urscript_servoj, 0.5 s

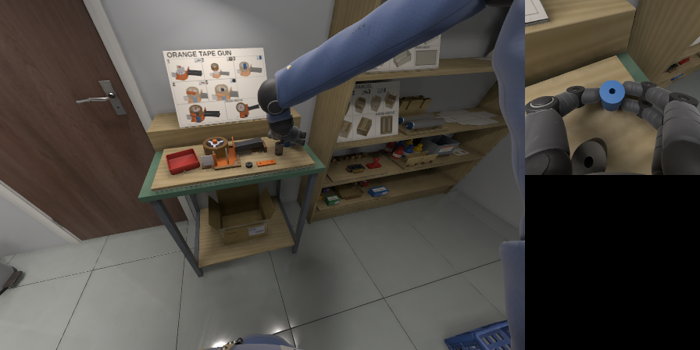R joints 125 16 -127 116 -70 -27 -69, 855 -85 47, 74 -19 -65, -25 -97 0, 30, tips 0 -28 159, 15 23 161, -15 25 161. Torso joints 447. Base. Camera 140 0 451, 75 3 -66, 4 -100 0
servoj([2.1893, 0.2764, -2.2088, 2.0183, -1.2189, -0.4704, -1.2094])
rq_move(206)
set_thumb([0.000, -0.028, 0.159])
set_index([0.015, 0.023, 0.161])
set_middle([-0.015, 0.025, 0.161])
set_torso([0.447])
set_base([0.000, 0.000, 0.0000])

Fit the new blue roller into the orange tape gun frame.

servoj([2.1914, 0.2771, -2.2074, 2.0184, -1.2197, -0.4680, -1.2105])
rq_move(235)
set_thumb([0.000, -0.019, 0.155])
set_index([0.015, 0.016, 0.157])
set_middle([-0.015, 0.017, 0.157])
set_base([0.000, 0.000, 0.0003])
